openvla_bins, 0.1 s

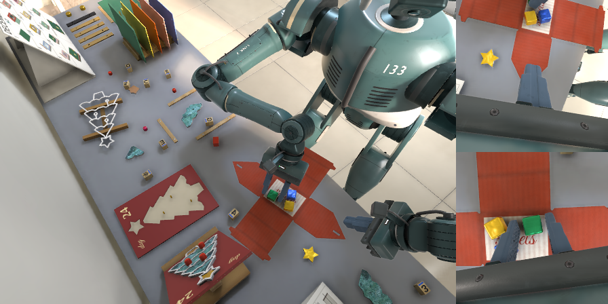R 124 112 845, -19 80 57, -87 -41 29, 37. L 280 160 705, -43 7 90, 64 -68 36, 0. Base. Camera 816, -6 -50 -86

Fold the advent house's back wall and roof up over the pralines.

128 126 126 128 128 128 85 128 128 128 128 128 128 5 128 128 128
